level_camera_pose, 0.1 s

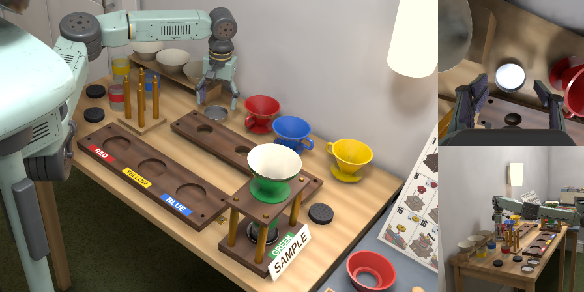R 44 851 1268, 0 100 0, 94 0 -35, 87. Base. Camera 906, 4 62 78, 100 -6 0
R511713567500600500594500465087 B500500500

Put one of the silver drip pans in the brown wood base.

R511714567500600500594500465087
